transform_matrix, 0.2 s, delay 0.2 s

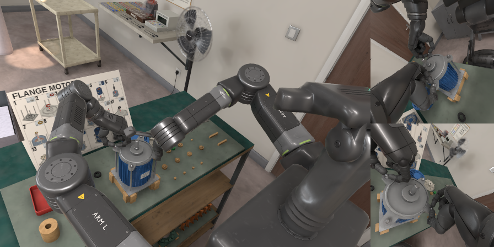R 432 -53 1043, 1 0 -100, 76 -65 1, 1, tips 16 35 106, 20 56 108, 7 45 63, -10 43 56, -22 42 51. L 533 46 1043, -4 -6 -100, 58 81 -8, 1, tips 18 -34 106, 19 -55 108, 7 -45 63, -10 -43 56, -22 -41 51. Base. Camera -4 337 1664, 52 -59 -62, -64 -75 17
right matrix: 0.651 0.759 0.013 0.432 0.759 -0.651 -0.004 -0.053 0.005 0.012 -1.000 1.043; gripper: 0.001; thumb: 0.016 0.035 0.106; index: 0.020 0.056 0.108; middle: 0.007 0.045 0.063; ring: -0.010 0.043 0.056; little: -0.022 0.042 0.051
left matrix: -0.810 0.585 -0.045 0.533 0.587 0.808 -0.061 0.046 0.000 -0.075 -0.997 1.043; gripper: 0.001; thumb: 0.018 -0.034 0.106; index: 0.019 -0.055 0.108; middle: 0.007 -0.045 0.063; ring: -0.010 -0.043 0.056; little: -0.022 -0.041 0.051
base: 0.000 0.000 0.000

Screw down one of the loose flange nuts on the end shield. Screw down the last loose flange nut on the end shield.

right matrix: -0.024 0.998 0.058 0.435 1.000 0.024 -0.001 -0.051 -0.003 0.058 -0.998 1.042; gripper: 0.008; thumb: 0.016 0.029 0.107; index: 0.020 0.059 0.108; ring: -0.011 0.043 0.056
left matrix: -0.994 -0.109 -0.001 0.536 -0.109 0.993 -0.045 0.050 0.006 -0.045 -0.999 1.041; gripper: 0.006; thumb: 0.018 -0.031 0.106; index: 0.018 -0.060 0.108; ring: -0.011 -0.042 0.056; little: -0.021 -0.041 0.051
